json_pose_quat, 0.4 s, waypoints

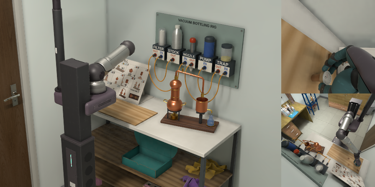R 489 388 57, 31 -11 -94, 31 95 0, 25, tips 15 25 124, 24 64 126, 6 66 125, -10 40 66, -21 39 59. Base. Camera -1631 -1690 1354, 72 57 -40, 63 -78 1
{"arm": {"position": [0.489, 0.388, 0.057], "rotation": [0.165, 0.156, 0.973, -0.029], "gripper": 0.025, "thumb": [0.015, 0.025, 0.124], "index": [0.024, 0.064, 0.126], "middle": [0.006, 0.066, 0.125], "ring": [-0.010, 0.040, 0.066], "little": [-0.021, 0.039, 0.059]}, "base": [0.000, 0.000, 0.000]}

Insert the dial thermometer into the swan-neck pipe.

{"arm": {"position": [0.489, 0.387, 0.070], "gripper": 0.008, "thumb": [0.017, 0.048, 0.117], "index": [0.023, 0.052, 0.122], "middle": [0.006, 0.055, 0.121], "ring": [-0.010, 0.040, 0.060], "little": [-0.020, 0.039, 0.055]}}
